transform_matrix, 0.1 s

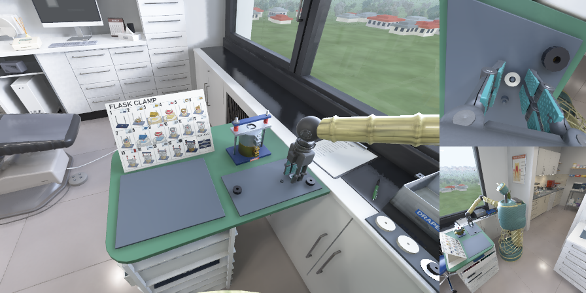R 664 -364 35, 1 0 -100, -96 -27 -1, 37. Base. Head -5 40. Camera 135 -9 657, 76 -7 -64, -9 -100 0
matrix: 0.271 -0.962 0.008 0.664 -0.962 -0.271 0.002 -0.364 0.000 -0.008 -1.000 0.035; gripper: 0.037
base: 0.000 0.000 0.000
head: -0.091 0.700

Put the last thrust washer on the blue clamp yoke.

matrix: 0.272 -0.962 0.009 0.664 -0.962 -0.272 0.001 -0.364 0.001 -0.009 -1.000 0.035; gripper: 0.018
head: -0.093 0.700
